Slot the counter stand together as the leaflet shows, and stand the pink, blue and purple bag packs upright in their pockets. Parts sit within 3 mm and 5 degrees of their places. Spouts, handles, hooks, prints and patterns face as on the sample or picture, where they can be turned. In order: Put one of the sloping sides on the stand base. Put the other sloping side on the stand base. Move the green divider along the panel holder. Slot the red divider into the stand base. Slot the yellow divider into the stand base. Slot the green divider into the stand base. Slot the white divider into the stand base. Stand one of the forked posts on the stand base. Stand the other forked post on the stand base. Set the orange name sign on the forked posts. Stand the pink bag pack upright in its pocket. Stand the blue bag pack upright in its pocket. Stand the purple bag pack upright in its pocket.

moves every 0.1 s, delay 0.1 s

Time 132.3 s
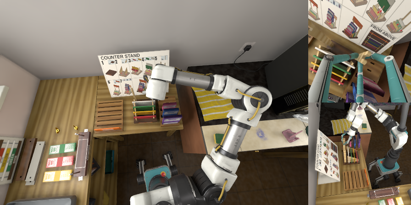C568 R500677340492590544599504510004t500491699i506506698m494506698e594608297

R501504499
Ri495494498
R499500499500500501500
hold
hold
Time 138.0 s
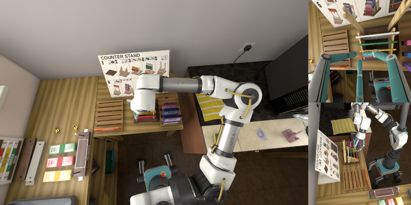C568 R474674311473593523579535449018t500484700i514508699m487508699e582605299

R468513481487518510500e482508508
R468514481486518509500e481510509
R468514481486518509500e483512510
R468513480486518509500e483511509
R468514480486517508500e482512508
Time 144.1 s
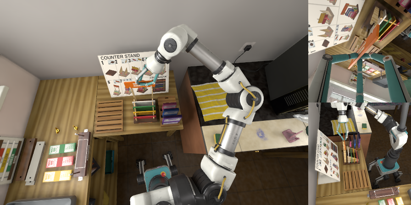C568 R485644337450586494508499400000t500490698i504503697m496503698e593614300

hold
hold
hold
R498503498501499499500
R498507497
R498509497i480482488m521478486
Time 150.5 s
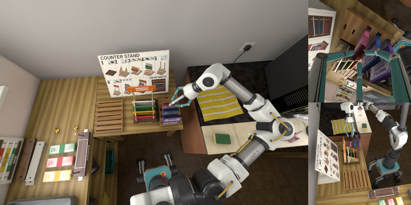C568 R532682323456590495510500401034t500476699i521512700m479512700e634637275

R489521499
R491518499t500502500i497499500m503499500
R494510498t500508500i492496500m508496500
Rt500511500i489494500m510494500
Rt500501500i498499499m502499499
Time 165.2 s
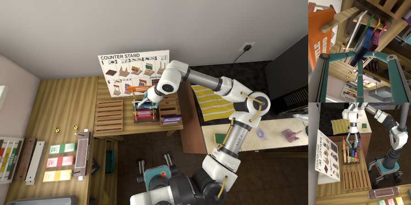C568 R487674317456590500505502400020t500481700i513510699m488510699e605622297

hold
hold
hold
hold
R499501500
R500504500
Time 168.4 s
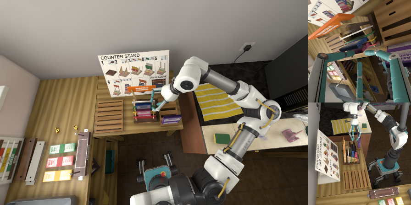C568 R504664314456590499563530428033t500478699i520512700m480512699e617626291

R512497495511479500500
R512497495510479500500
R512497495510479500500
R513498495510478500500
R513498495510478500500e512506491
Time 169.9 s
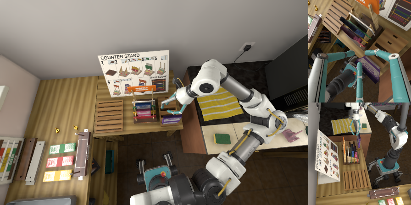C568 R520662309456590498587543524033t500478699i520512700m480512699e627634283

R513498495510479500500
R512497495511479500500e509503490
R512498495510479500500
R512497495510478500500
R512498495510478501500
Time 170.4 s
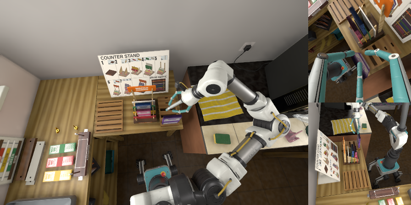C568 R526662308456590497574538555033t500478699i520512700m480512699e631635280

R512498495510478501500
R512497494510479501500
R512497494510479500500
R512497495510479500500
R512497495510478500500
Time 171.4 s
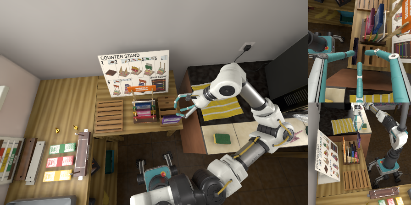C568 R537661304456590496521515597033t500478699i520512700m480512699e637640272

R511500495510479500500e509503487
R509504494510478501500
R504510494509481501500
R498517496506486500500
R495517496504492500500
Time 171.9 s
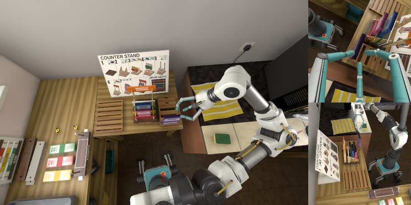C568 R541663303456590496495502600033t500478699i520512700m480512699e640641268

hold
R497505498
hold
hold
hold
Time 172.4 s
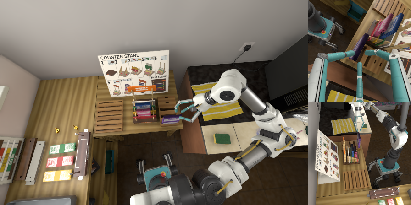C568 R540667302456590496490500599033t500478699i520512700m480512699e640643268

R495507499
R490515498
R487522498
R487523498
R488521498
R490517498t500502500i497498500m502498500
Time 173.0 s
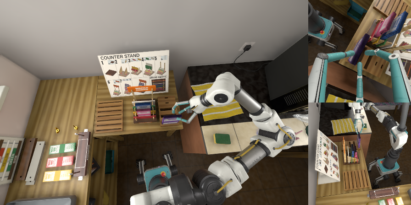C568 R536673302456590496490500599033t500478699i520512700m480512699e640644268

R493511498t500508500i492495500m507495500
R496504498t500503500i498499499m502498500
Rt500505498i493496497m506496498
Rt500507498i491494497m508495497
hold
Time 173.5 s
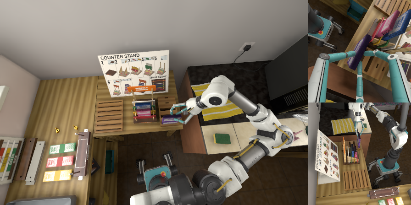C568 R534678302456590496490500599025t500481699i516510699m484510699e640645269

hold
hold
hold
R499488499
R499477499
R499461499e494489508
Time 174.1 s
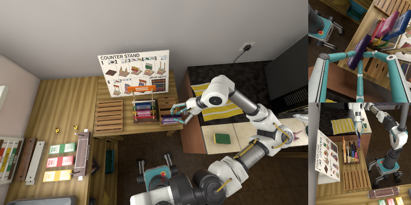C568 R534677301456590495490500599021t500481699i512510699m487509699e640645269

R498451499e492485511
R496443501e487481516
R492441503e483479520
R488441505
R483442508
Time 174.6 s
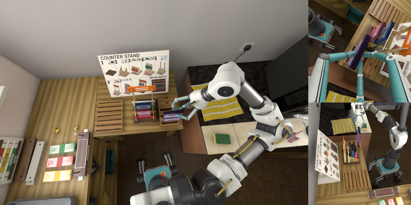C568 R532656302456590496490500599020t500481700i512509699m488509698e635638275

R476444512500501500500
R470447516500501501500
R462452520e460470528
R456458523499500501500
R451464527499500501500
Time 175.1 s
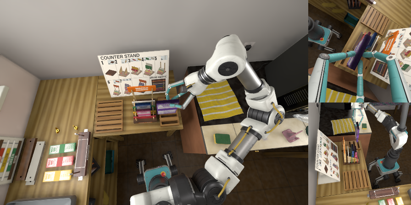C568 R519633310456589495490501600020t500481700i512509699m488509698e616624290

R447470529
R445474531500501502500
R444477531
R447487529500501502500e455487515
R454499526
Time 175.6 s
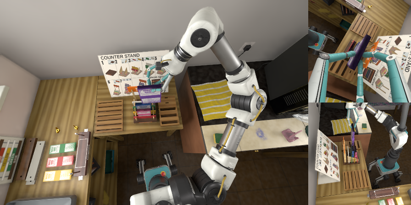C568 R499623322454589494491502600020t500481700i512509699m488509698e598616299

R469512518
R483518509
R494515501
hold
hold
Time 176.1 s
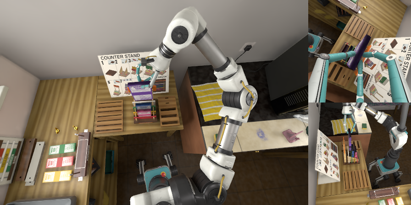C568 R490627327454588494491502600020t500481700i512509699m488509698e589615302

R499500498500500501500
R499499499
hold
hold
hold
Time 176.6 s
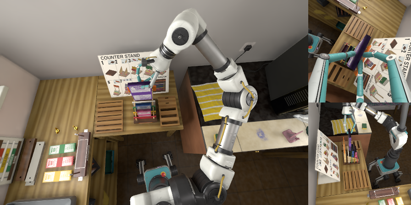C568 R490628327453588494491502600020t500481700i512509699m488509698e590616302

R500501498500501502500
R501505498500501504500
R502512498
R501520498
R500534496
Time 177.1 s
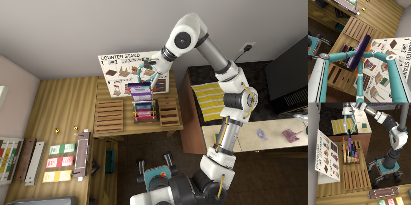C568 R490630327450586494492502600020t500481700i512509699m488509698e592618302

R499546495
R500542496e517525500
R500531497e511517500
R499520500e506510500
R498515503
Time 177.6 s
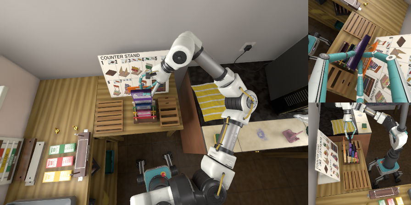C568 R490646326450586494492502600020t500481700i511509699m488509698e598627302

R499512504
R499510503
R499510500
R499514499
R500523498
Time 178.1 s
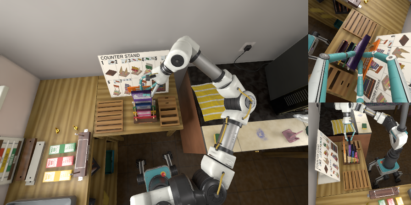C568 R490653328450586494492502600020t500481700i511509699m488509698e599630303

R500531497
R500537497
R499538496
R499531497e509516498
R499522498e507511498
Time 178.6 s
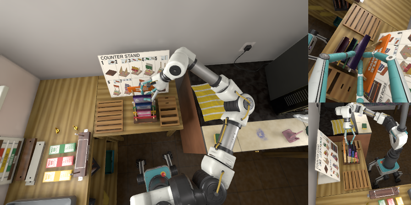C568 R490666327450586494492502600020t500481700i511509699m488509698e602637302

R499511498
hold
hold
hold
R499501499
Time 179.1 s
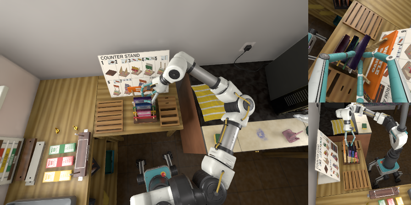C568 R490670327450586494492502600020t500481700i511509699m488509698e604639302

R500504499
R500505499
R500505499
R499502498t500505499i499497499m501497500
Rt500501500i504500500m497500501
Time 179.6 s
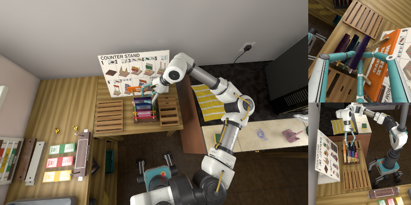C568 R490672327450586494492502600020t500481700i511509699m488509698e604640302

Rt500498500i507502501m494501501
Ri507502501m493502501
R499499499t500498500i505501501m494501501
Rt500499500i502500500m498501500
hold
hold
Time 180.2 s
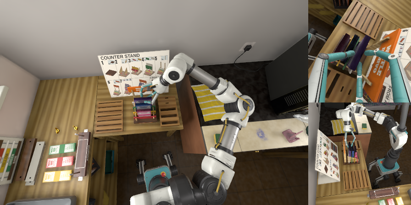C568 R490672327450586494492502600031t500478700i519511700m481511699e604640302

R504490499
R509481500
R515471500
R519465501
R521459501
R522456501t500498500i502501500m498501500e505483494
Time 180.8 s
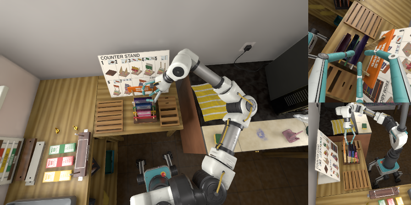C568 R494665328449586494492502600031t500478700i519511700m481511699e606637300

R522451501t500492500i507504500m493504500e503479494
R521449501t500487500i511507500m489506500
R521447501t500484500i514508500m486508500
R519449501t500484500i515509500m485508500
R516456500t500485500i514508500m486508500
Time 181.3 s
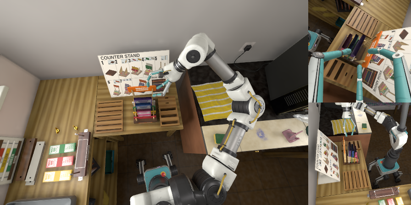C568 R504643329449586494492502600064t500461700i533519700m467519699e607628298

R512467500
R507480499
hold
hold
hold
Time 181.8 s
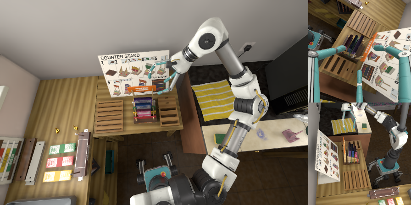C568 R508633330450586494492502600089t500449700i544525700m456525699e606624297

hold
hold
hold
hold
hold
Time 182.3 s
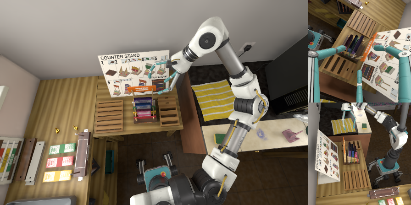C568 R508632330450586494492502600089t500449700i544525700m456525699e605624297

hold
hold
hold
hold
hold
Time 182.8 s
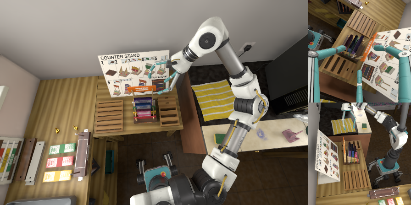C568 R508633330450586494492502600089t500449700i544525700m456525699e605624297

done
